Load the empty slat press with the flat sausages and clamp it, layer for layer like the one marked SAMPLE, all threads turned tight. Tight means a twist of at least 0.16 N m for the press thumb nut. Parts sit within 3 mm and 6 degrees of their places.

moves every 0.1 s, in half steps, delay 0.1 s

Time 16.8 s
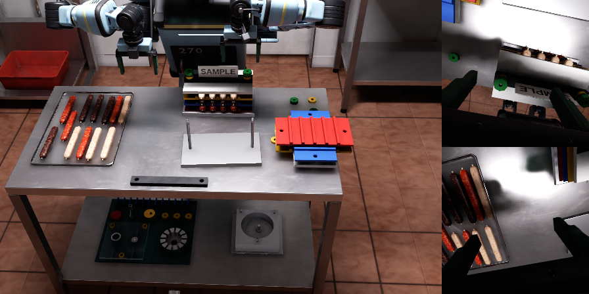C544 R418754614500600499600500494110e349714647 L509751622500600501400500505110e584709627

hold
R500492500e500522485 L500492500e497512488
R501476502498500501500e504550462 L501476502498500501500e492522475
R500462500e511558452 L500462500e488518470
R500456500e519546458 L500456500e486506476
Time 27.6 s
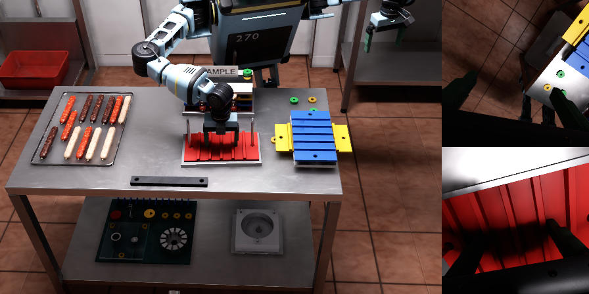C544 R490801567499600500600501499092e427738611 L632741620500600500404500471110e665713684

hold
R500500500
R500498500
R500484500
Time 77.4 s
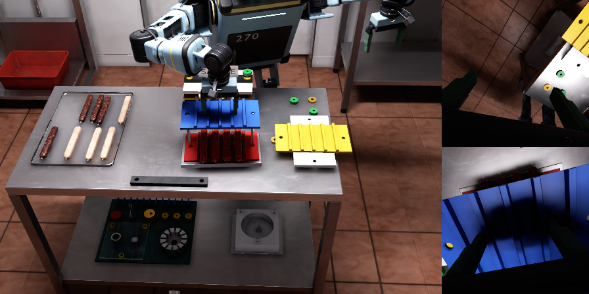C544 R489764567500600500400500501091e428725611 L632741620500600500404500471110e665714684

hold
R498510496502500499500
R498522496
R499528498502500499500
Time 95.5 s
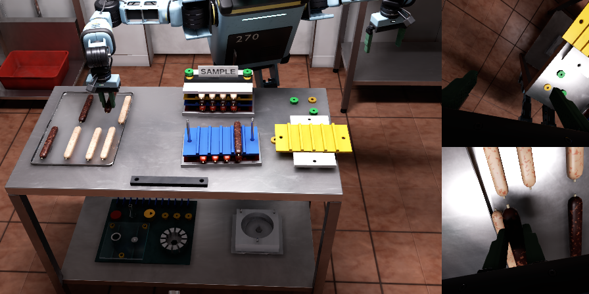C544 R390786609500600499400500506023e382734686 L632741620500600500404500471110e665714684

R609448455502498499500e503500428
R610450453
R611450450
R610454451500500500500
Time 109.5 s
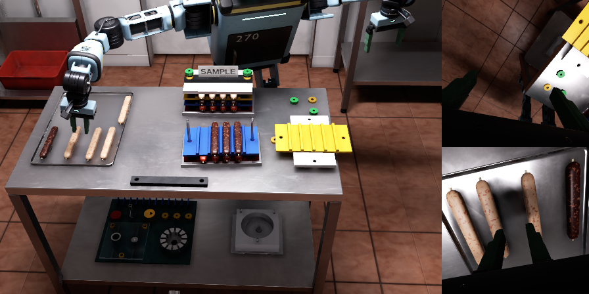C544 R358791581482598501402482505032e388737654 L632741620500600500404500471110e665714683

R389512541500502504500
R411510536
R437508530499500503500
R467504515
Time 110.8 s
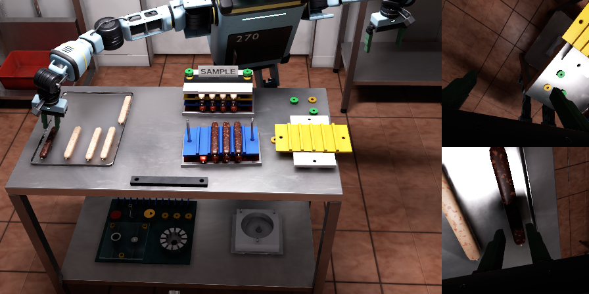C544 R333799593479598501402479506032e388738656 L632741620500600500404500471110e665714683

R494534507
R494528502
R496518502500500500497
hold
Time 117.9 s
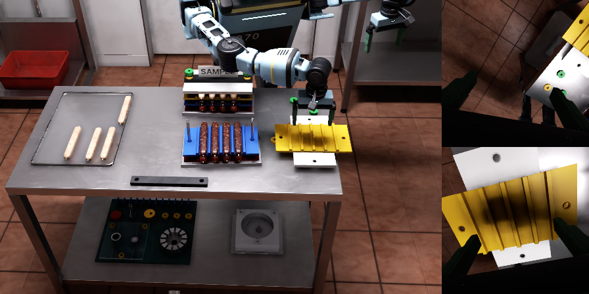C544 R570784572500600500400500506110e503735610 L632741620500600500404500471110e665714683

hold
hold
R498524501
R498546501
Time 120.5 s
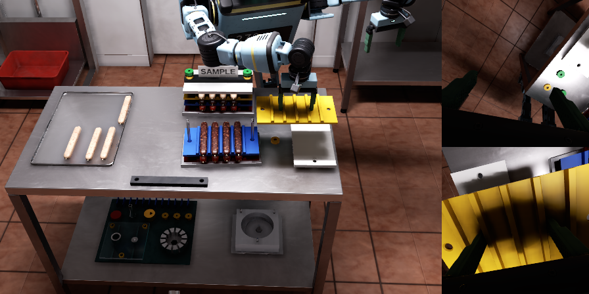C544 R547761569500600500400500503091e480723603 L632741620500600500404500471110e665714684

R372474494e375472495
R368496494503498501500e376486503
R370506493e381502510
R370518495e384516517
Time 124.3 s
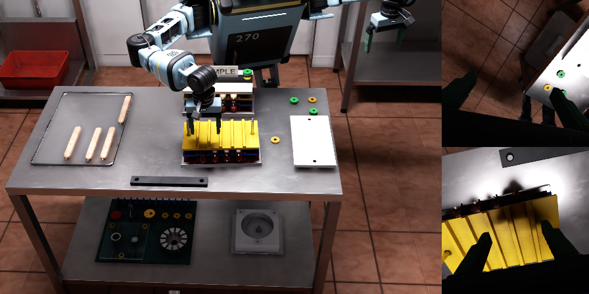C544 R474775555500600500400500502067e424730613 L632741620500600500404500471110e665714684

R372508494
R374516508498502501500
R375522521498502501500
R378528528500502500500
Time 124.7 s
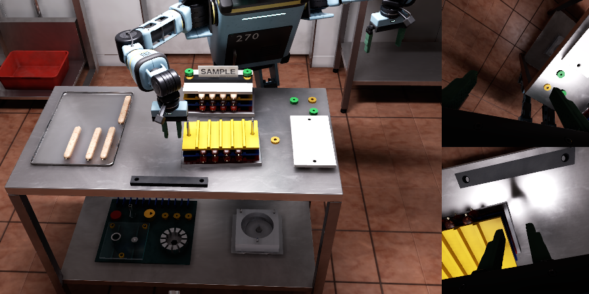C544 R443777554500600500400500503032e408732624 L632741620500600500404500471110e665714684

R379532532500502500500
R381534531500502500500
R382536529500502500500
R378538524
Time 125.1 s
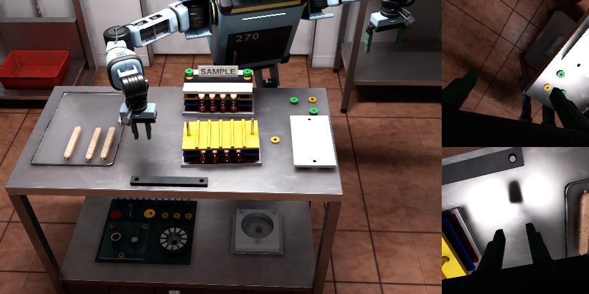C544 R417784560501600500400501505032e398735636 L632741620500600500404500471110e665714684

R378538519500502500500
R385534515
R403530511501502502500
R432522508
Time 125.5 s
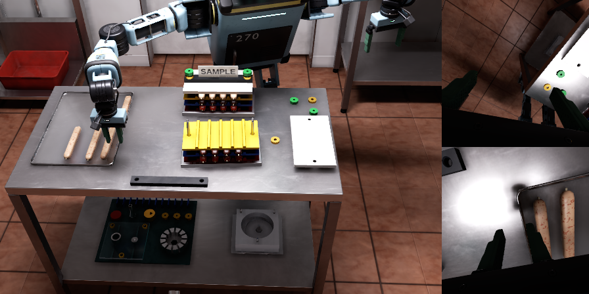C544 R391792564501600500400501506032e395737642 L632741620500600500404500471110e665714684

R465510505
hold
R500500500
hold
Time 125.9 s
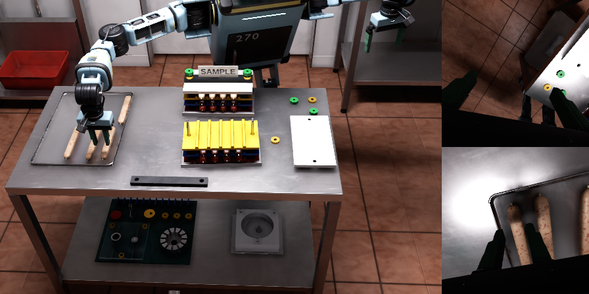C544 R385794565500600500400500506032e394737642 L632741620500600500404500471110e665714684

R501504502500500500497
R500520506500500500497
R501536513
R502542514e493500514
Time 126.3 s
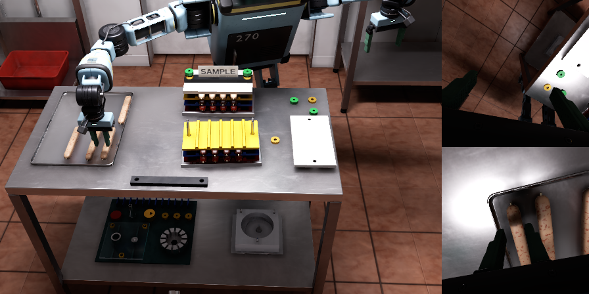C544 R385797566500600500400500506029e394737642 L632741620500600500404500471110e665714684

R500542511500500500497
R502534504
R501530502500500500497
R500518500
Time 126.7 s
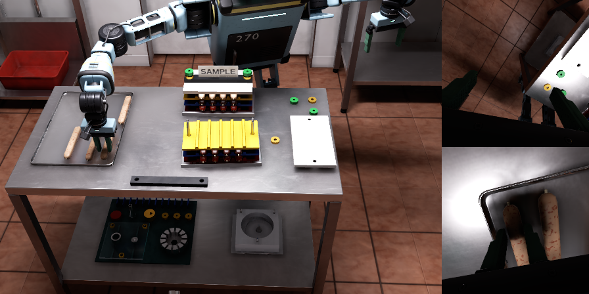C544 R385805568500600500400500506024e393739644 L632741620500600500404500471110e665714683

R500510500500500500497
R500504500
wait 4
R500500500
R500482500
R506458498
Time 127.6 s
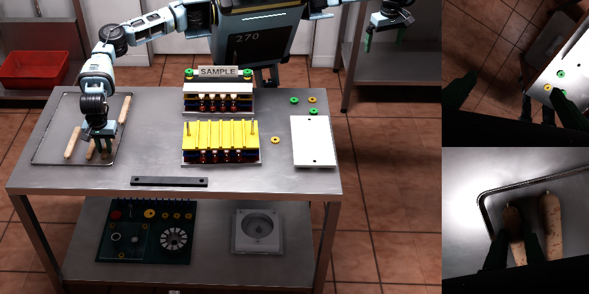C544 R385806568500600500400500506023e393739644 L632741620500600500404500471110e665714683

R536438494
R571428488
R595428485
R607430482
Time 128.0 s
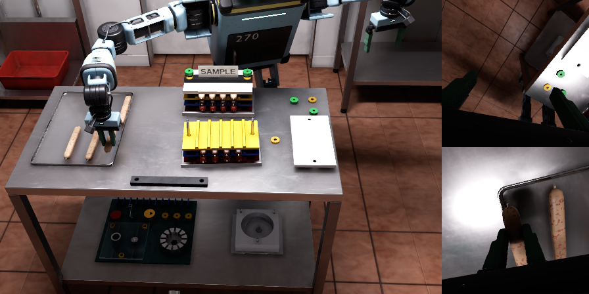C544 R395792566500600500400500506023e394736643 L632741620500600500404500471110e665714683

R612432483
R612434483
R614436482e532478457
R616438483500498500500e540474449
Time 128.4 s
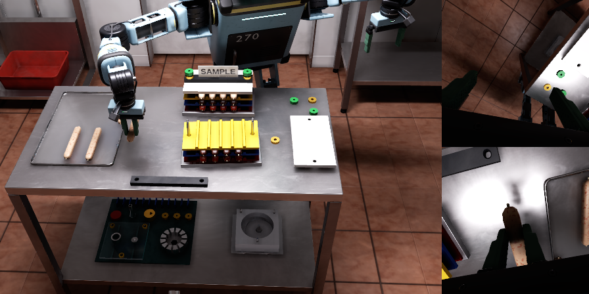C544 R419778563500600500400500506023e399732635 L632741620500600500404500471110e665714683

R617442485e545476447
R618446487e550476447
R620452488500498500500
R625458488500496500500
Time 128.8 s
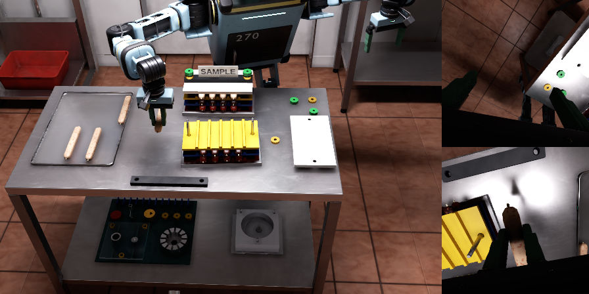C544 R445765559500600500400500505023e410727624 L632741620500600500404500471110e665714684

R627480489500496500500
R626502492499496498500
R626526492501496497500
R622540491
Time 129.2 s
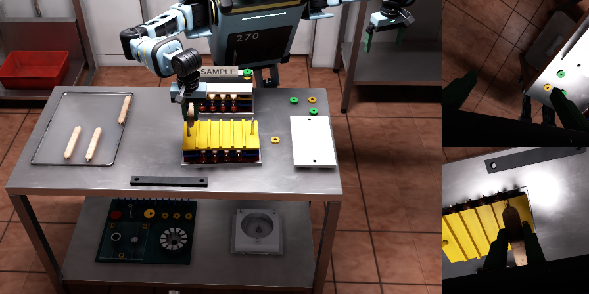C544 R469762558500600499400500503023e421726615 L632741620500600500404500471110e665714684

R620550492500498500500e577508462
R616552494
R593544495
R566536497
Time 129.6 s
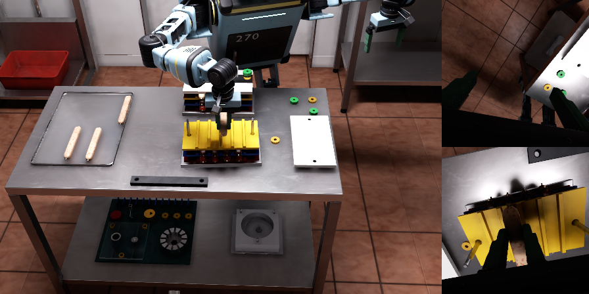C544 R498773556500600500400500501023e442729605 L632741620500600500404500471110e665714683

R532522500
hold
R500498500
hold
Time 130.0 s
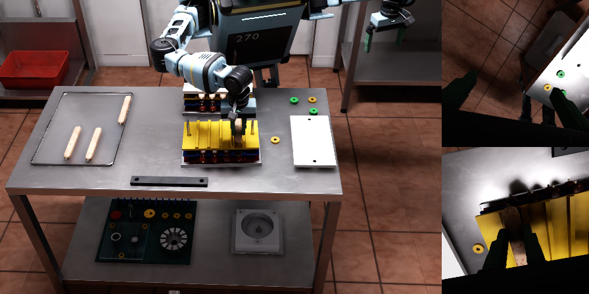C544 R504777555500600500400500501023e445730604 L632741620500600500404500471110e665714683

hold
hold
R498518501
R499536503
R499542503
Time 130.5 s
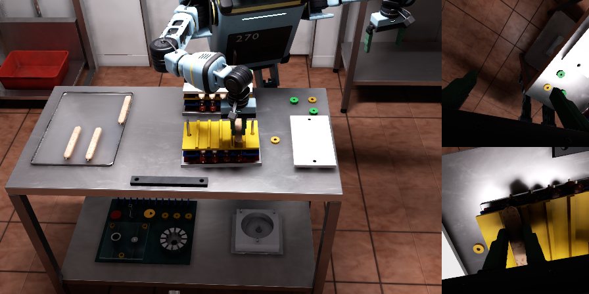C544 R504779556500600500400500501023e444732604 L632741620500600500404500471110e665714683

R500532500
R500518500
R501508502500500500505
hold
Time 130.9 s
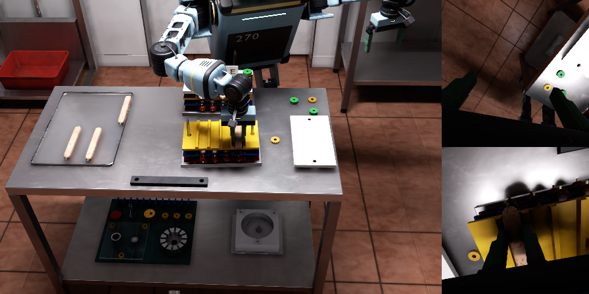C544 R504785556500600500400500501023e444734604 L632741620500600500404500471110e665714683

R500500500
hold
R500494500
R500470500
R494448502
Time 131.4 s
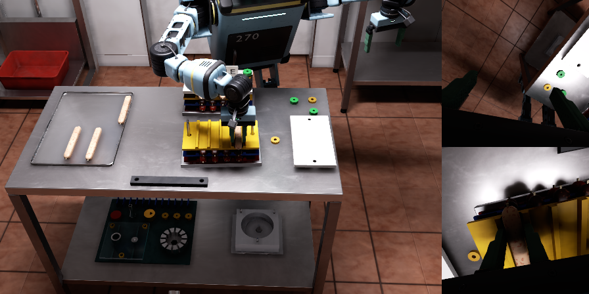C544 R504785556500600500400500501028e444734604 L632741620500600500404500471110e665714683

R464454523
R428472547500500500504
R404490561
R395496566502500499500
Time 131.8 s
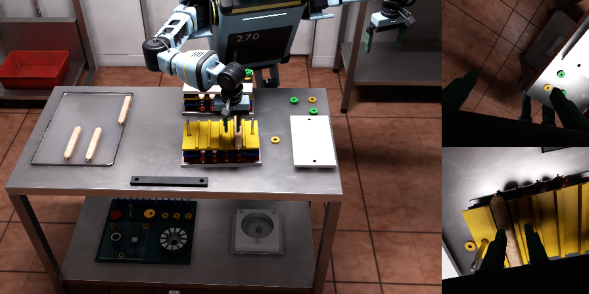C544 R494776562500600499400500501032e430731610 L632741620500600500404500471110e665714683

R392500568
R392502568
R391506566
R391508566
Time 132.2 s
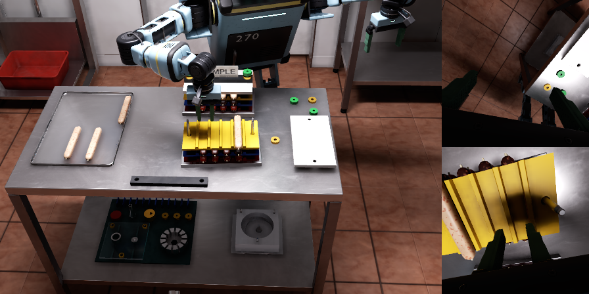C544 R471776577500600499400500501032e407732625 L632741620500600500404500471110e665714684

R392510564502502499500
R390510564
R389512562
R390516558501502502500
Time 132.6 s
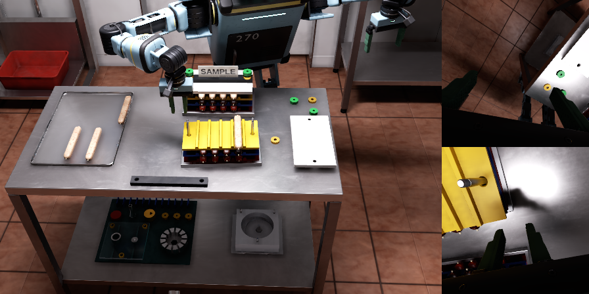C544 R450778589501600499400501502032e394734642 L632741620500600500404500471110e665714684

R389522552501504502500
R389528550
R389532545500504500500e474504599
R388536543e485506595
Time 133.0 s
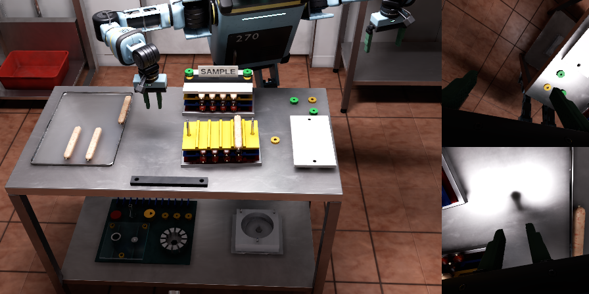C544 R423783602500600500400500504032e384734671 L632741620500600500404500471110e665714684

R390536543500502500500e491504588
R394536543e497500572
R416530532e500500552
R437526521
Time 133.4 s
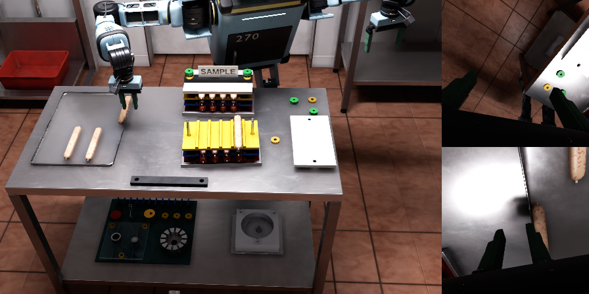C544 R400791611500600500400500506032e382735687 L632741620500600500404500471110e665714683

R467514509
hold
hold
hold
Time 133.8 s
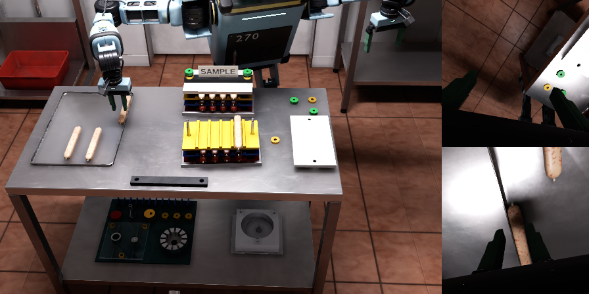C544 R394794613500600500400500505032e382735689 L632741620500600500404500471110e665714684

hold
R499508520500502500475
R501518539
R501526545
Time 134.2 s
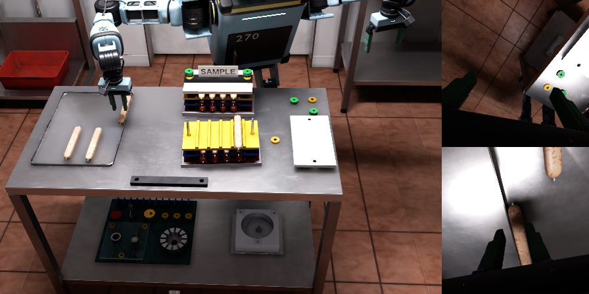C544 R394794614500600500400500506025e382734690 L632741620500600500404500471110e665714684

R503530540
R502530525502500499500
R501526508
R500520500e499506498
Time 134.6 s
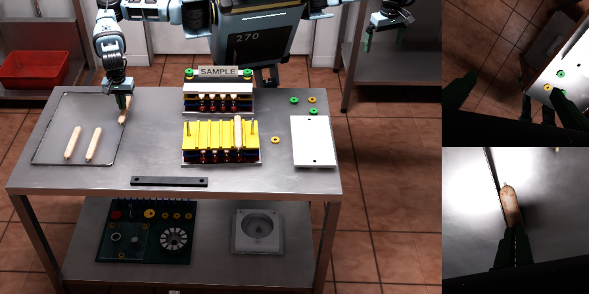C544 R394801622500600500400500506004e383733697 L632741620500600500404500471110e665714684

R500514500
R500508500
R498504501
R489504500
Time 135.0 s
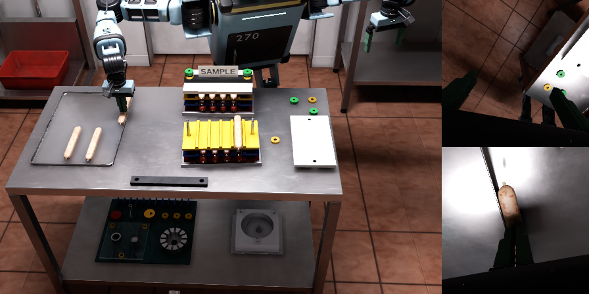C544 R394803622500600500400500506004e383734697 L632741620500600500404500471110e665714684

R478504500
R473504502
R475504502
R484504502
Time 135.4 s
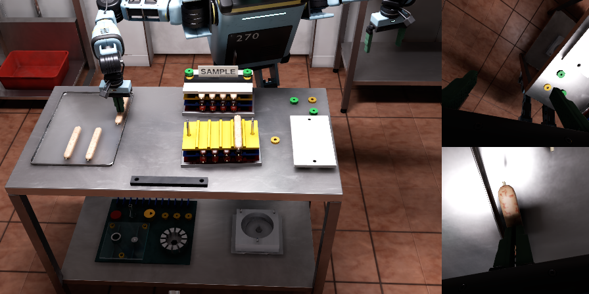C544 R390803622500600500400500506004e383734698 L632741620500600500404500471110e665714684

R494500500
R498490501
R499476498
R499460487e499504498
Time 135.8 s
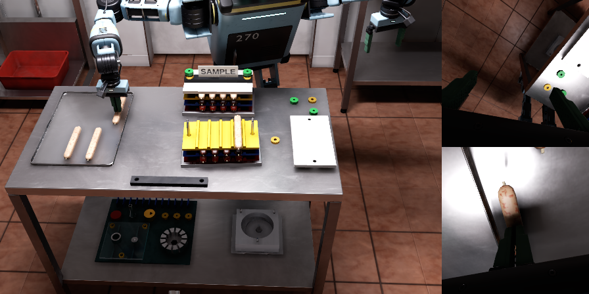C544 R389802623500600500400500506004e383734698 L632741620500600500404500471110e665714684

R498452475500500500528e498506484
R500468457e495504461
R500488448
R500498463
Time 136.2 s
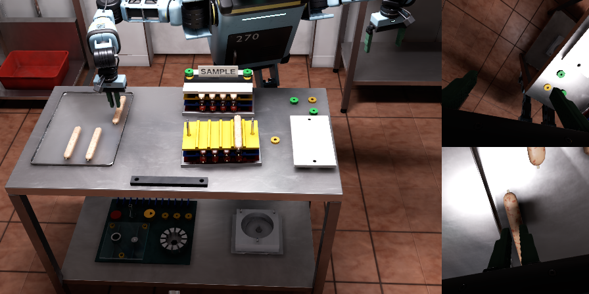C544 R389794616500600500400500506028e383734691 L632741620500600500404500471110e665714684

hold
hold
hold
hold
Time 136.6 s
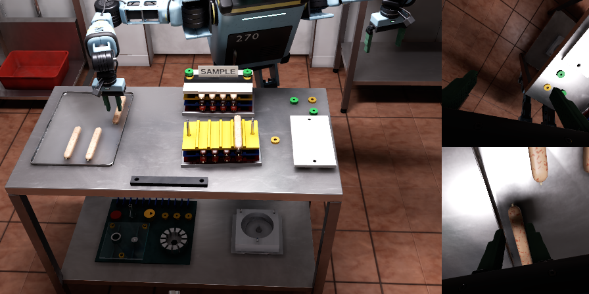C544 R389794613500600500400500506032e382734689 L632741620500600500404500471110e665714684

R499502498
hold
hold
hold
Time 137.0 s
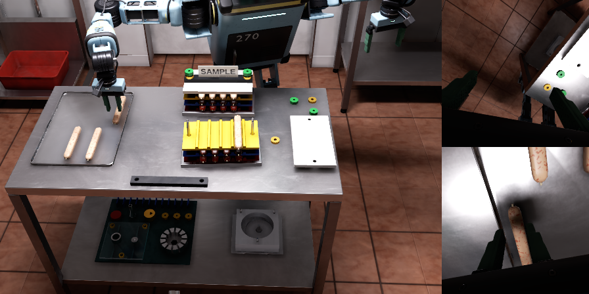C544 R389794613500600500400500506032e382734689 L632741620500600500404500471110e665714684

hold
R499518509
R500536515
R498542516
R498540512500502500497
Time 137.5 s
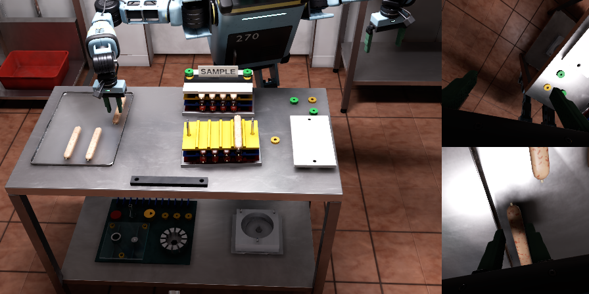C544 R388799615500600500400500506032e383734691 L632741620500600500404500471110e665714684

R500534506
R501528502
R500518500
R500508500
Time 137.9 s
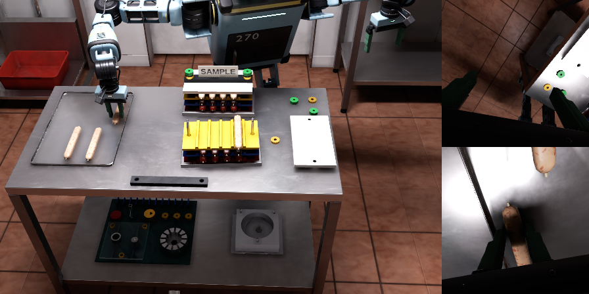C544 R388806616500600500400500507030e382734690 L632741620500600500404500471110e665714684

R500502500500500500497e500508500
hold
R500500500500500500497
hold
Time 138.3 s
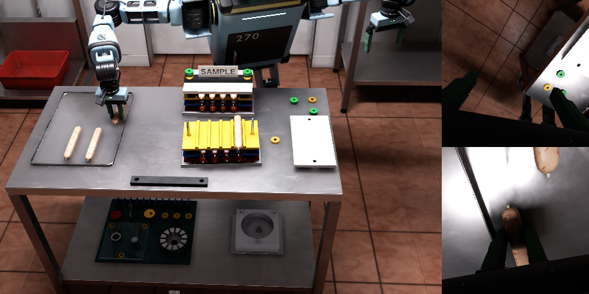C544 R388807616500600500400500507026e382735691 L632741620500600500404500471110e665714684

R500500500500500500497
R500496500
R500476500
R504454498
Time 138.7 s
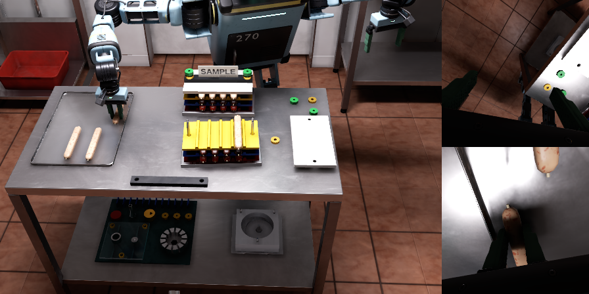C544 R388807616500600500400500507023e383735691 L632741620500600500404500471110e665714684

R526440485
R552436468
R572434455500498500500
R583434449
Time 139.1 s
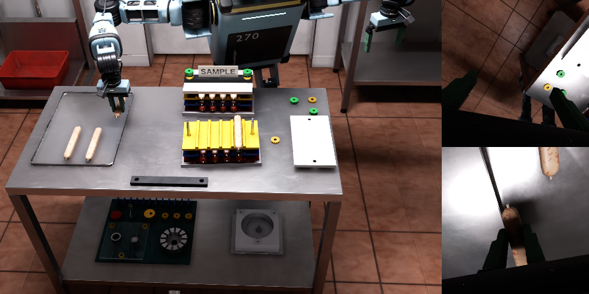C544 R396793611500600500400500507023e382734686 L632741620500600500404500471110e665714684

R589436448
R593438447501498502500
R592440445
R592442445500498500500
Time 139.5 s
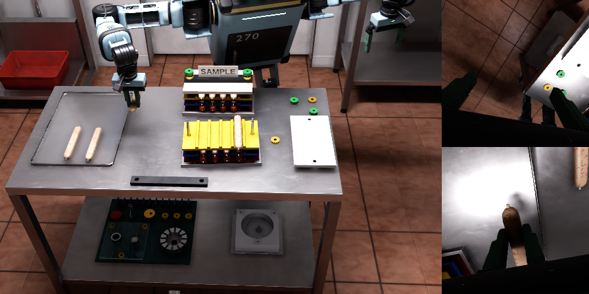C544 R415779600499600500400499506023e384733667 L632741620500600500404500471110e665714684

R594446444
R595450446500498500500
R597454445500496500500e544486402
R600458444e555478402
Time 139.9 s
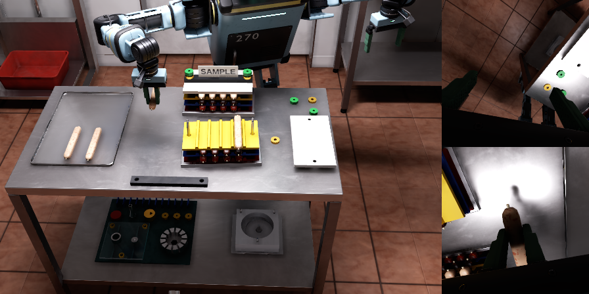C544 R433769590499600500400499505023e390733651 L632741620500600500404500471110e665714684

R601468441500498500500e565476404
R604480442500498500500
R606496442
R604512442500498500500
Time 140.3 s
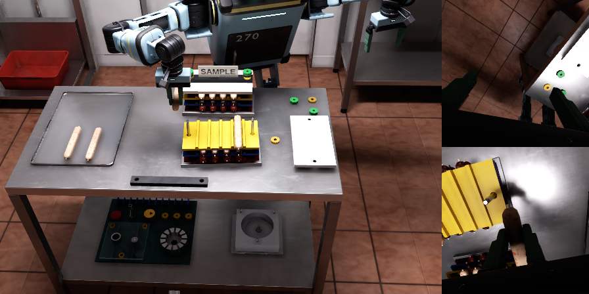C544 R458761576500600500400500502023e408728625 L632741620500600500404500471110e665714684

R602526443
R600538444499498498500
R595550446497498499500
R585554450
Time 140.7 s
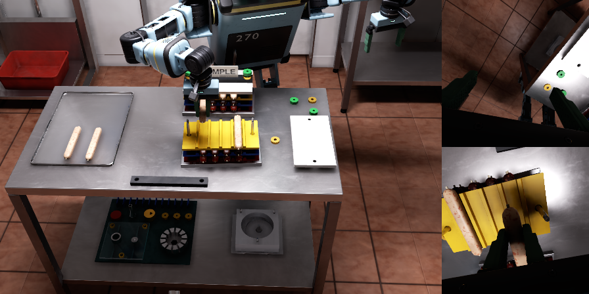C544 R480768564500600501400500501023e426730612 L632741620500600500404500471110e665714684

R570548459
R549534471
R524518484
R505506496
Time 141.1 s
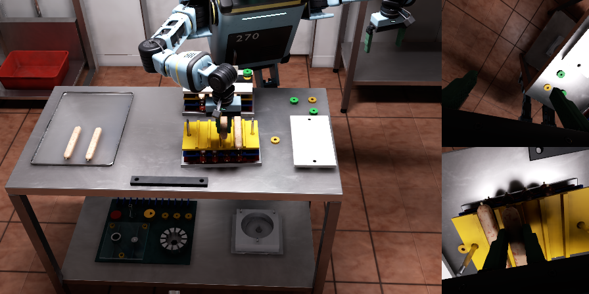C544 R494777556500600500400500501023e437733607 L632741620500600500404500471110e665714684

hold
hold
R500518500
R500536500
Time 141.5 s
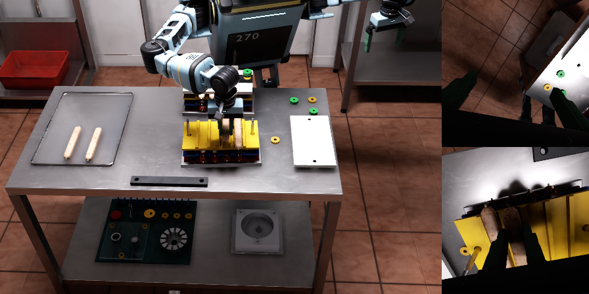C544 R494777556500600500400500501023e437733607 L632741620500600500404500471110e665714684

R500540500e496512502
R500532500e496508502
R500518500
R500506500502500499505
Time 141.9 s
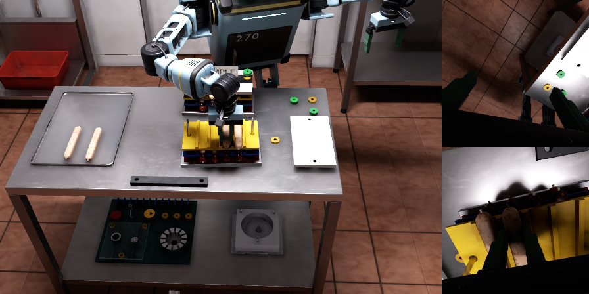C544 R494785556500600500400500501023e436736607 L632741620500600500404500471110e665714684

hold
R500500500
hold
R500496500
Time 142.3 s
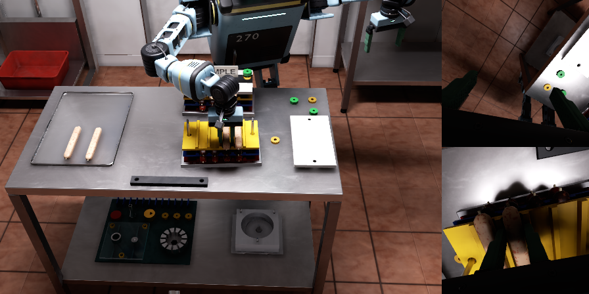C544 R494785556500600500400500501028e437736607 L632741620500600500404500471110e665714684

R500470500
R494448500
R458456502
R416480502500500500504
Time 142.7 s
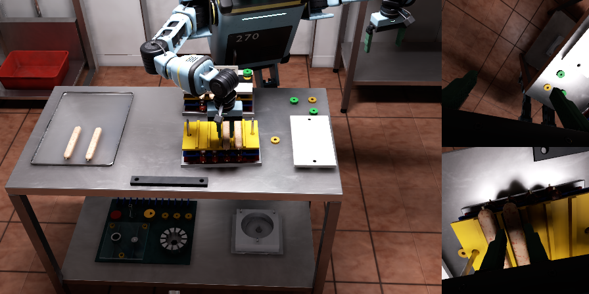C544 R491778556500600500400500501028e434733608 L633741620500600500404500471110e665714684

R387498503
R379506504
R377510505
R379510504
